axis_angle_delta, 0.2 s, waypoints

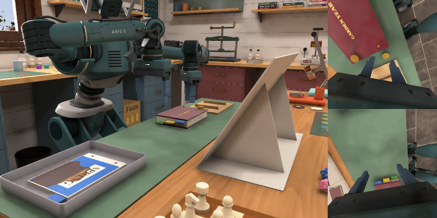R 417 -231 122, 0 1 -100, -100 1 0, 80. L 398 91 63, 0 0 -100, -75 66 0, 42. Base. Camera 871 -941 291, -49 84 -23, 86 50 1

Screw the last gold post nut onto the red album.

right position: 0.0 0.0 0.0
left position: -0.4 0.3 -0.1; rotation: 0.00 0.00 1.00 28.0
